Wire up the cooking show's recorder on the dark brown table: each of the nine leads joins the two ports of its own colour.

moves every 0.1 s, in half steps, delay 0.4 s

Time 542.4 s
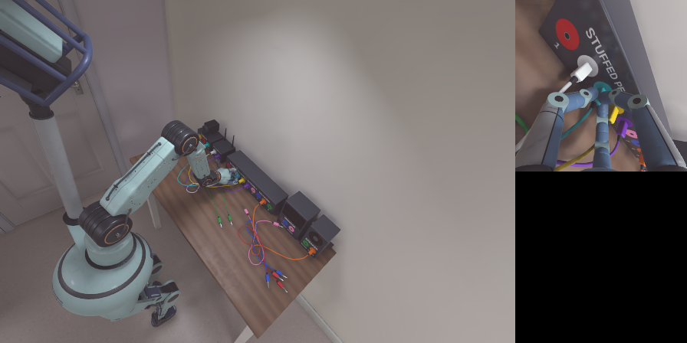C546 R518757476564549559577456453006t500486646i503502642m488509647e461646412

R498440455497472505500t500496501i510506504
R512446444495468507500i507504503m498500501
R525456437493466506500
R533466435493464506500m500499500
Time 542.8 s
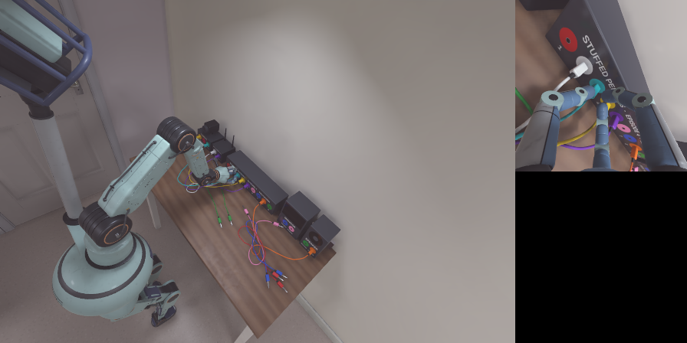C546 R514749472560550562580457458019t500480646i510506643m483512646e459639408

R538474434493464506500
R542478431493464506500
R544482431493464504500i501500500
R542488431493464504500
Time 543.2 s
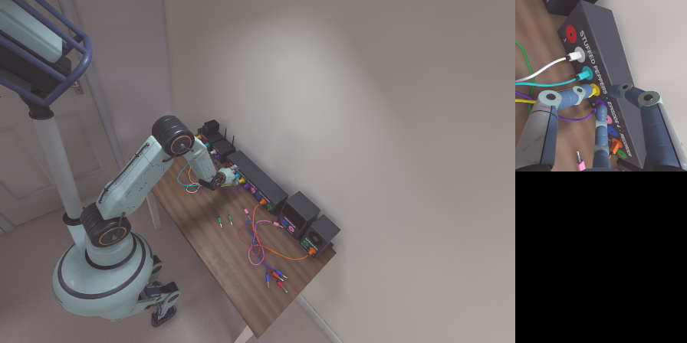C546 R517738460542555572589458480029t500477647i518511646m480512647e461627393

R542496431493464504500
R540504432490464502500
R540510432490464502500
R538514434492464502500
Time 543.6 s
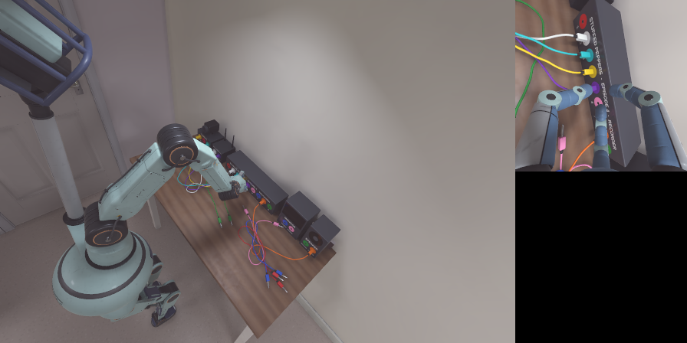C546 R525734448524559577592460502029t500477647i519511646m480511647e467625380

R538520434492464500500
R538526434492464500500
R536532441492466500500
R533540447491466498500
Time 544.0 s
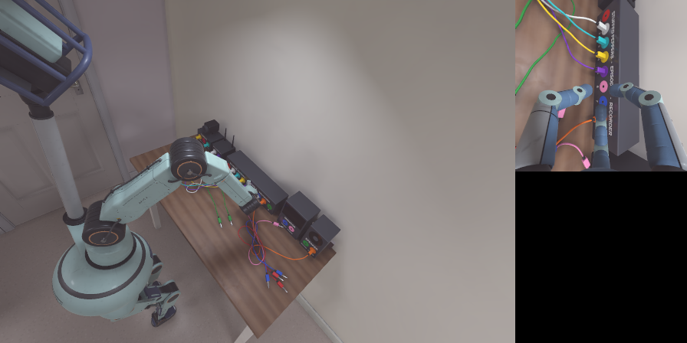C546 R534735431499565576587463532030t500477647i519511646m480511647e476630372

R523552464493470497500
R512558481493474497500
R505550493495480497500
R502534500496486499500
